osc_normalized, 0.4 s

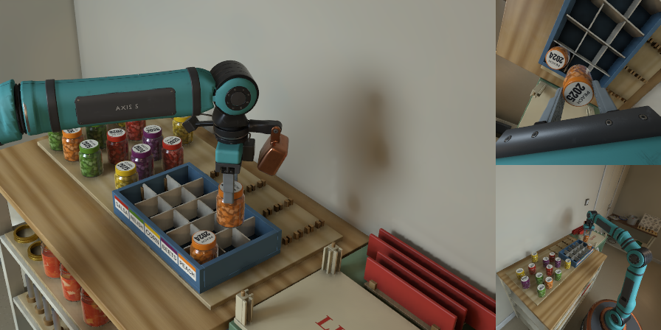R 759 -78 203, 0 0 -100, 46 89 0, 49. Camera 371 -1114 946, 32 79 -53, 93 -36 3

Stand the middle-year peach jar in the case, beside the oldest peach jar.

[-0.002, 0.005, -0.180, 0.000, 0.000, 0.000, 0.29]
